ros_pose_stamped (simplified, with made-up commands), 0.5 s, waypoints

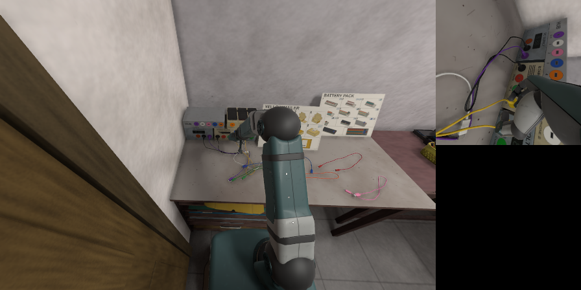R 688 64 67, 36 -49 -79, 57 79 -23, 16, tips 17 25 106, 17 69 108, 6 43 74. Base. Camera 19 176 757, 68 3 -74, 4 -100 0
pose: {position: {x: 0.6877, y: 0.0643, z: 0.0666}, orientation: {x: 0.256, y: 0.912, z: -0.196, w: 0.254}}
gripper: {position: 0.0164}
thumb: {thumb_x: 0.0173, thumb_y: 0.0249, thumb_z: 0.1062}
index: {index_x: 0.0171, index_y: 0.0692, index_z: 0.1079}
middle: {middle_x: 0.0064, middle_y: 0.0434, middle_z: 0.0738}
base: {forward: 0.0000, left: 0.0000, turn_left: 0.000}

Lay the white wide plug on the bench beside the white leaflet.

pose: {position: {x: 0.6589, y: 0.0228, z: 0.0595}, orientation: {x: 0.541, y: 0.827, z: -0.075, w: 0.134}}
gripper: {position: 0.0162}
thumb: {thumb_x: 0.0172, thumb_y: 0.0247, thumb_z: 0.1062}
index: {index_x: 0.0171, index_y: 0.0693, index_z: 0.1079}
middle: {middle_x: 0.0064, middle_y: 0.0430, middle_z: 0.0740}
base: {forward: 0.0001, left: 0.0000, turn_left: 0.000}
